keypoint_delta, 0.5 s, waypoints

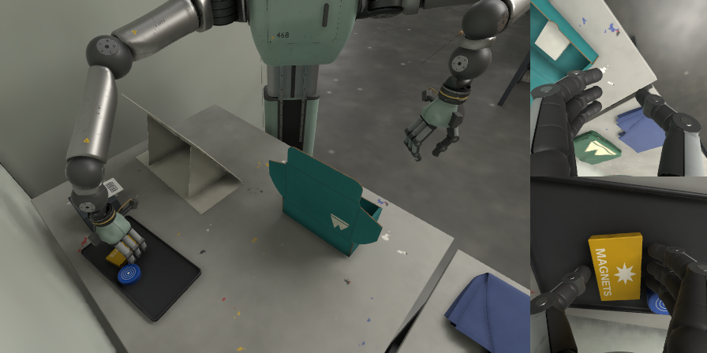R -427 760 471, -1 100 0, 90 1 -44, 69, tips 0 -44 145, 23 43 146, 0 43 147, -23 43 147. L 410 526 609, -8 99 -9, 100 8 5, 40, tips 0 30 145, 23 -28 146, 0 -28 146, -23 -28 146. Base. Camera 1583, -2 71 71, 100 3 0

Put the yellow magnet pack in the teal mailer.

R500500500513500494486500508t500508500i500491500m500492500r500492500 L500500500504501500495500499t500500500i500500500m500499500r500500500 B500500500
